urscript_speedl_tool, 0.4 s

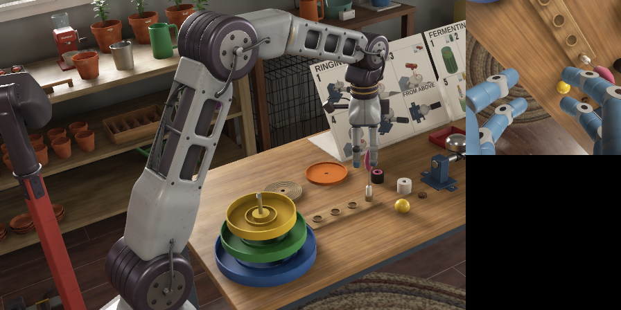R 230 640 1118, 0 100 -1, 19 1 98, 44, tips 18 -33 147, 18 27 147, -18 26 147, -18 -27 147. Base. Camera 835, -6 48 88, 99 12 0

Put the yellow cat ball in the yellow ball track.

speedl(in_tool([-0.126, 0.067, 0.025, -0.01, -0.01, -0.26]), a=5)
rq_move(183)
set_thumb([0.000, 0.006, 0.000])
set_index([0.000, -0.005, 0.000])
set_middle([0.000, -0.001, 0.000])
set_ring([0.000, 0.005, 0.000])
set_base([0.000, 0.000, 0.000])
